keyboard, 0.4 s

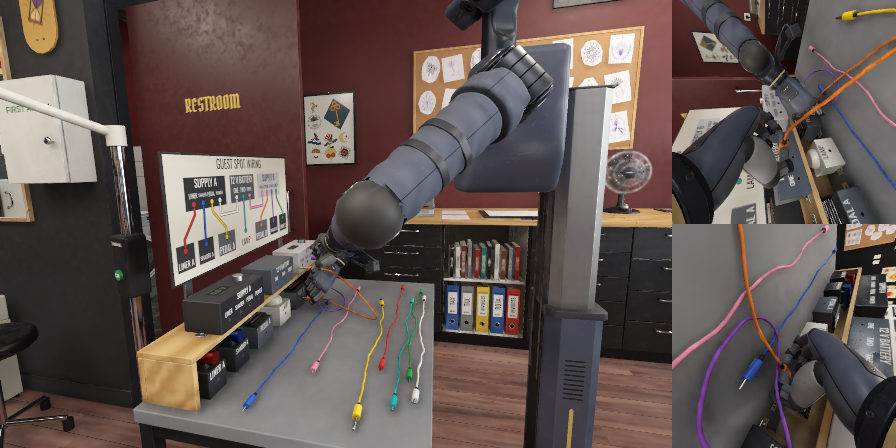R -88 413 1092, -56 76 32, -29 18 -94, 2, tips 17 34 106, 19 58 109, 7 45 63, -10 43 56, -22 42 51. L -71 274 941, -69 68 25, -26 9 -96, 3, tips 17 -34 106, 18 -59 108, 6 -45 62, -10 -43 56, -22 -41 51. Base. Camera 435, 0 16 99, 100 3 0

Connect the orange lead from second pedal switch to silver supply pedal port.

R> a8 r1 w3 x2 thumb 1 8 -5 index 1 -8 -6 ring 1 1 -2 L> x3
